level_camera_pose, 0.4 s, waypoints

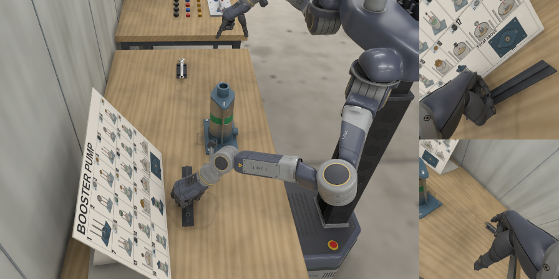R 105 706 1313, 0 100 0, -99 0 -15, 72, tips 15 -12 123, 15 105 124, 6 43 74, -10 40 66, -21 39 60. L -50 954 684, 0 100 0, 99 0 10, 2, tips 18 -34 105, 19 -58 107, 7 -44 71, -10 -40 63, -21 -39 57. Base. Camera 959, 2 70 71, 100 -2 0
R526676578500600500401500485072t500500500i500500500m500500500r500500500l500500500 L487738421500600500599500510002t500500500i500500500m500500500r500500500l500500500 B500500500

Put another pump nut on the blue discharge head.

Rl500499500 L490723429500600500600500505000t501495498i501506498m500500496r500500496l501500497
